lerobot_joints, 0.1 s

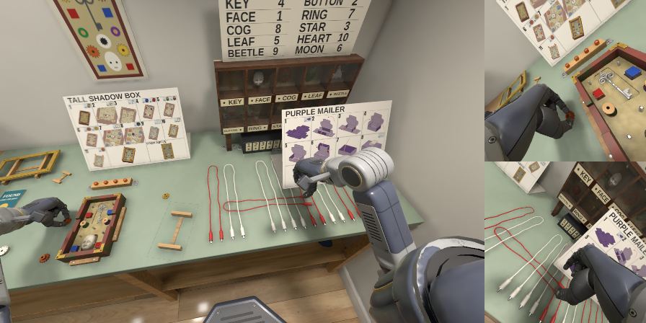R joints 71 36 -64 128 38 -98 12, 409 -246 144, 0 0 -100, 99 14 0, 24, tips 15 19 124, 15 74 125, 7 43 74, -10 40 66, -21 39 59. L joints 73 43 -45 68 49 -68 -33, 494 534 17, 2 0 -100, -100 -2 -2, 3, tips 15 -34 123, 16 -59 124, 6 -45 66, -10 -42 58, -22 -40 53. Torso joints 559. Base. Camera 111 -12 619, 67 -11 -73, -17 -99 0
{"right_j1.pos": 71.4, "right_j2.pos": 36.2, "right_j3.pos": -63.6, "right_j4.pos": 127.7, "right_j5.pos": 37.7, "right_j6.pos": -98.4, "right_j7.pos": 11.7, "right_grip.pos": 25, "right_thumb_x.pos": 15.3, "right_thumb_y.pos": 19.4, "right_thumb_z.pos": 124.4, "right_index_x.pos": 15.1, "right_index_y.pos": 73.8, "right_index_z.pos": 125.2, "right_middle_x.pos": 6.6, "right_middle_y.pos": 43.1, "right_middle_z.pos": 73.7, "right_ring_x.pos": -9.6, "right_ring_y.pos": 40.0, "right_ring_z.pos": 66.0, "right_little_x.pos": -21.3, "right_little_y.pos": 38.8, "right_little_z.pos": 59.2, "left_j1.pos": 73.4, "left_j2.pos": 43.3, "left_j3.pos": -44.7, "left_j4.pos": 68.2, "left_j5.pos": 49.3, "left_j6.pos": -67.9, "left_j7.pos": -32.9, "left_grip.pos": 3, "left_thumb_x.pos": 15.4, "left_thumb_y.pos": -33.7, "left_thumb_z.pos": 123.3, "left_index_x.pos": 15.8, "left_index_y.pos": -58.9, "left_index_z.pos": 124.3, "left_middle_x.pos": 6.4, "left_middle_y.pos": -44.6, "left_middle_z.pos": 65.9, "left_ring_x.pos": -10.3, "left_ring_y.pos": -41.5, "left_ring_z.pos": 58.3, "left_little_x.pos": -21.6, "left_little_y.pos": -40.5, "left_little_z.pos": 53.0, "t1.pos": 558.6, "forward.pos": 0.0, "left.pos": 0.0, "turn_left.pos": 0.0}

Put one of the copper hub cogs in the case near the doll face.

{"right_j1.pos": 71.4, "right_j2.pos": 36.2, "right_j3.pos": -63.6, "right_j4.pos": 127.7, "right_j5.pos": 37.7, "right_j6.pos": -98.4, "right_j7.pos": 11.7, "right_grip.pos": 25, "right_thumb_x.pos": 15.2, "right_thumb_y.pos": 19.7, "right_thumb_z.pos": 124.3, "right_index_x.pos": 15.1, "right_index_y.pos": 73.1, "right_index_z.pos": 125.3, "right_middle_x.pos": 6.6, "right_middle_y.pos": 43.1, "right_middle_z.pos": 73.9, "right_ring_x.pos": -9.6, "right_ring_y.pos": 40.0, "right_ring_z.pos": 66.2, "right_little_x.pos": -21.1, "right_little_y.pos": 38.9, "right_little_z.pos": 59.3, "left_j1.pos": 73.5, "left_j2.pos": 43.8, "left_j3.pos": -44.5, "left_j4.pos": 69.1, "left_j5.pos": 49.2, "left_j6.pos": -68.9, "left_j7.pos": -32.3, "left_grip.pos": 0, "left_thumb_x.pos": 16.0, "left_thumb_y.pos": -36.5, "left_thumb_z.pos": 122.6, "left_index_x.pos": 15.9, "left_index_y.pos": -55.9, "left_index_z.pos": 123.4, "left_middle_x.pos": 6.3, "left_middle_y.pos": -44.6, "left_middle_z.pos": 65.9, "left_ring_x.pos": -10.6, "left_ring_y.pos": -41.8, "left_ring_z.pos": 58.0, "left_little_x.pos": -21.1, "left_little_y.pos": -39.9, "left_little_z.pos": 53.7, "t1.pos": 558.6, "forward.pos": 0.0, "left.pos": 0.0, "turn_left.pos": 0.0}
